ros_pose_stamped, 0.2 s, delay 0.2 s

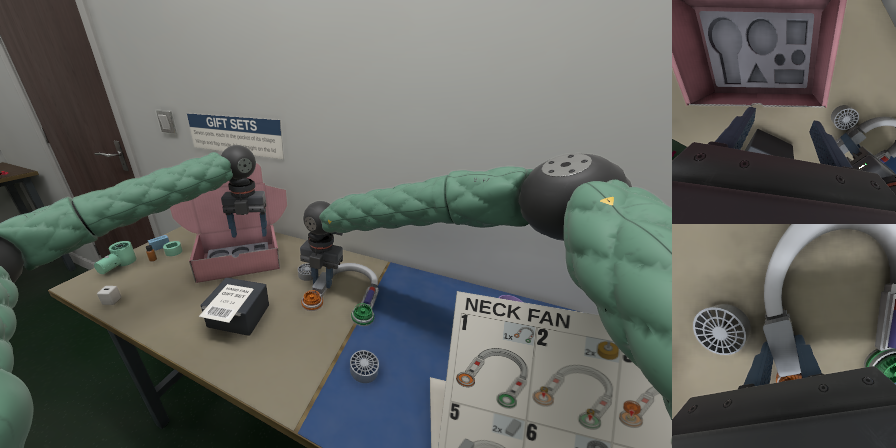R 736 331 22, 1 0 -100, 3 -100 0, 31. L 719 558 148, 0 0 -100, 45 -89 0, 76. Base. Camera 142 41 552, 82 34 -46, 38 -92 0
right_pose: {position: {x: 0.7363, y: 0.3307, z: 0.0217}, orientation: {x: 1.000, y: 0.013, z: 0.003, w: 0.001}}
right_gripper: {position: 0.0311}
left_pose: {position: {x: 0.7188, y: 0.5578, z: 0.1477}, orientation: {x: -0.972, y: -0.233, z: 0.001, w: 0.001}}
left_gripper: {position: 0.0765}
base: {forward: 0.0000, left: 0.0000, turn_left: 0.000}

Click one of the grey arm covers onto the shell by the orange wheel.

right_pose: {position: {x: 0.7358, y: 0.3311, z: 0.0087}, orientation: {x: 1.000, y: 0.014, z: 0.001, w: 0.001}}
right_gripper: {position: 0.0000}
left_pose: {position: {x: 0.7195, y: 0.5581, z: 0.1475}, orientation: {x: -0.972, y: -0.233, z: 0.001, w: 0.001}}
